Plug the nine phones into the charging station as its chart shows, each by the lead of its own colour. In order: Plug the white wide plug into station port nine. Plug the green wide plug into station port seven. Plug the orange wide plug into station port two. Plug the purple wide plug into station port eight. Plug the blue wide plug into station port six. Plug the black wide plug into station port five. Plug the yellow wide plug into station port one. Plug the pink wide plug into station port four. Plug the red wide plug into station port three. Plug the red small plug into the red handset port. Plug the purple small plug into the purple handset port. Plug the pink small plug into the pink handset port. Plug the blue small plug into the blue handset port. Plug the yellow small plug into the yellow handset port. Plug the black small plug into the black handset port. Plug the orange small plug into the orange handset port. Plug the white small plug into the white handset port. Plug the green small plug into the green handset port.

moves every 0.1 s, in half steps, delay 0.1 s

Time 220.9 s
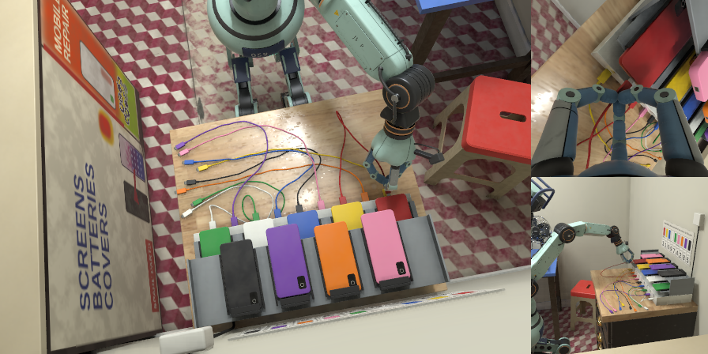C574 R552745311493587450414470459001t500488633i507502632m494502634e507680412

R503504475
R502504480
R502504484
hold
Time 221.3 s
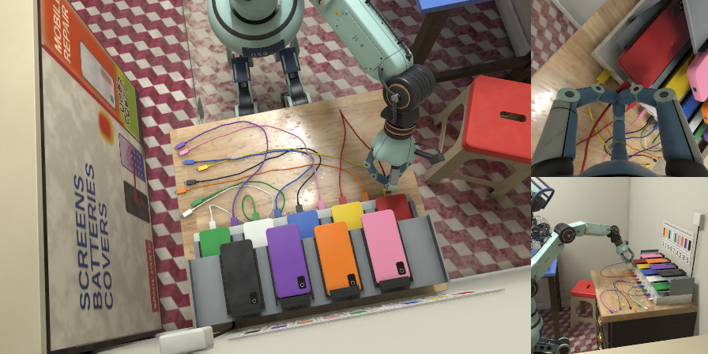C574 R552744311493587450414470459001t500488633i507502631m494502634e507680412

R502506484
hold
hold
hold
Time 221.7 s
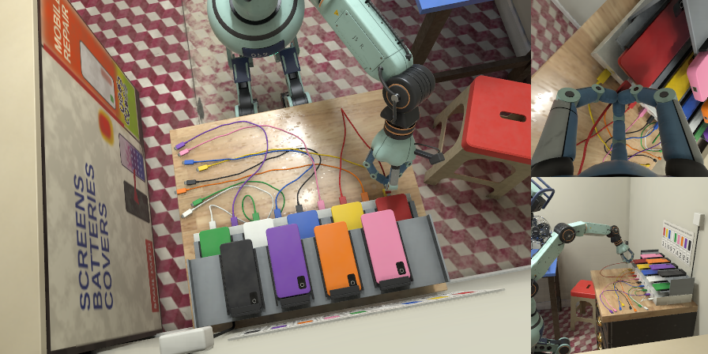C574 R552745311493587450414470459001t500488633i507502632m494502634e507680412

hold
R502504494
R500502503
R500502510
